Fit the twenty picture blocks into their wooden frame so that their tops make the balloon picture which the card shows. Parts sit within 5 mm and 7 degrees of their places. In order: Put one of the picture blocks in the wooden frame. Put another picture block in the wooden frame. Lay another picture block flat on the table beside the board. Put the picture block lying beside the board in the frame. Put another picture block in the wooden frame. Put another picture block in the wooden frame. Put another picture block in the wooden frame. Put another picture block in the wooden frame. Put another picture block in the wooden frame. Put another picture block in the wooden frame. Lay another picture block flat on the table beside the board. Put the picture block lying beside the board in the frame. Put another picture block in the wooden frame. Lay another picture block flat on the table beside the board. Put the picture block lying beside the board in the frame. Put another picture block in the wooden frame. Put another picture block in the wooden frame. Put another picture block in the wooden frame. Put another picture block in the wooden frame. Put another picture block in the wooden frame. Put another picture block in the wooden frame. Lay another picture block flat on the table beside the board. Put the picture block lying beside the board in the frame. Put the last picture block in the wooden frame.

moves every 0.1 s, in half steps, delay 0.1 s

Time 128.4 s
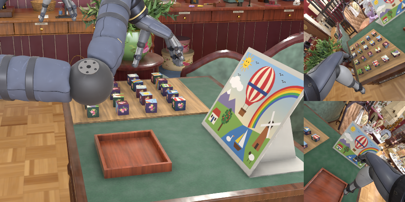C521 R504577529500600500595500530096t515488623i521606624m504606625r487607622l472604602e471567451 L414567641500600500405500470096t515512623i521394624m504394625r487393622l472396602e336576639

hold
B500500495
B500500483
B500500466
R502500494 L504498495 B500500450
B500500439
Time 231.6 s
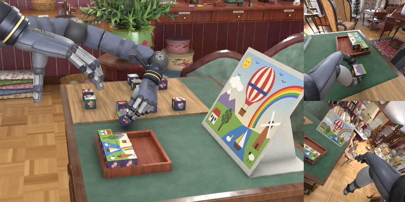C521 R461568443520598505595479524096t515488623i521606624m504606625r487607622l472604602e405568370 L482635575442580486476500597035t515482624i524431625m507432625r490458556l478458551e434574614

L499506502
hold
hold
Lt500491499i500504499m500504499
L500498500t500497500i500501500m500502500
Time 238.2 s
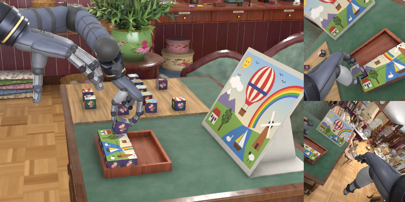C521 R461568443520598505595479524096t515488623i521606624m504606625r487607622l472604602e405568370 L481626543472596494408472473036t515480624i523430626m506429625r490458556l478458551e436562612

L498524499
L498522501
L498520501
L498516501
L496510499
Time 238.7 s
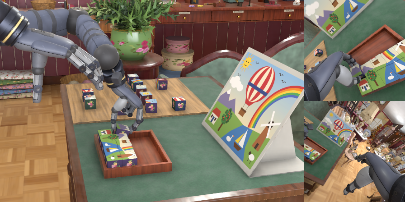C521 R461568443520598505595479524096t515488623i521606624m504606625r487607622l472604602e405568370 L481632543472596494408472474036t515480624i523430626m506429625r490458556l478458551e437565612

L498506499
hold
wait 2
Lt500495499i500503499m500503499
Lt500501500i500501500m500501500
Lt500502500i500498500m500498500
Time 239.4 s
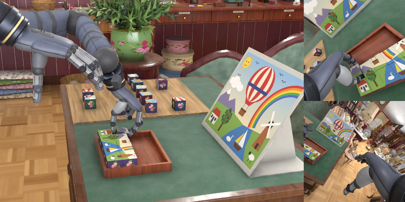C521 R461568443520598505595479524096t515488623i521606624m504606625r487607622l472604602e405568370 L481633543472596494408472473036t514481624i524430626m506429625r490458556l478458551e437565612

L498496499t500503500i500497500m500497500
L498486499t500504500i500496500m500496500
L498474499t500509500i500490500m500492500r500501502l500501501
L499460502t500511500i500488500m500489500r501503503l501502505e500478500
L501452504t500506500i500491499r500501506l500501503
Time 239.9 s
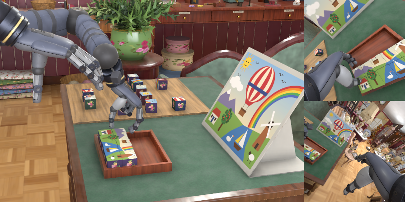C521 R461568443520598505595479524096t515488623i521606624m504606625r487607622l472604602e405568370 L480630543472596494408472473050t514487624i524421626m506422626r490459557l478459552e437564612

L502464517501500498500r500500504l501502504
L503484536501502498500r500501503l501502503
L507496566501504496500r500500502
L508500593502504492500r500500502l500500502
L509500612501506490500i500501500r500500502
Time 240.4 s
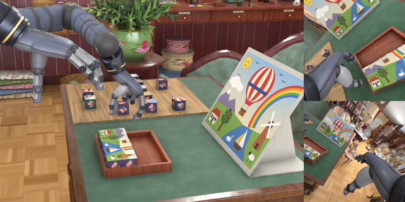C521 R461568443520598505595479524096t515488623i521606624m504606625r487607622l472604602e405568370 L482624553475597495407474475061t514491624i524415625m506415626r490461563l479462557e431561617

L510498623501506490500r500500502l500500502
L513500630503506490500e410500550
L513500630503508490500r500499501l500500501e412498543
L511500629501508490500e416502533
L511500629501506490500e422504527
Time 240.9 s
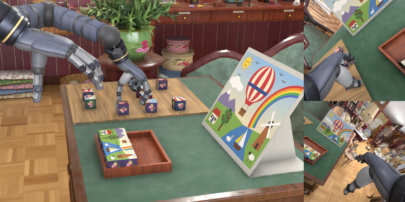C521 R461568443520598505595479524096t515488623i521606624m504606625r487607622l472604602e405568370 L485624590484599498403484481061t514491624i524416625m506415626r490460566l478461559e403562633

L513500630501506488500
L513498630501506488500
L511500629501506490500
L511500627503506490500
L512500623503506490500
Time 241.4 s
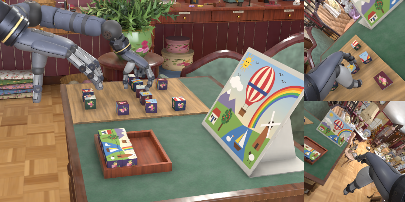C521 R461568443520598505595479524096t515488623i521606624m504606625r487607622l472604602e405568370 L488624621493600499401492486061t514491624i524416625m506415626r490460566l478461559e391563636

L511500615501506490500
L509510591500506492500
L505518566502504494500
L503520534
L502516515
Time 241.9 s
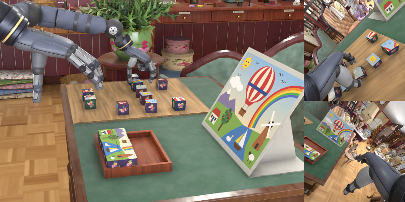C521 R461568443520598505595479524096t515488623i521606624m504606625r487607622l472604602e405568370 L491627646499600500400499491061t514491624i524416625m506415626r490460566l478461559e389563637

L501510504
L500502500501500498500
hold
hold
L500508500t501495500i500505500m500504500
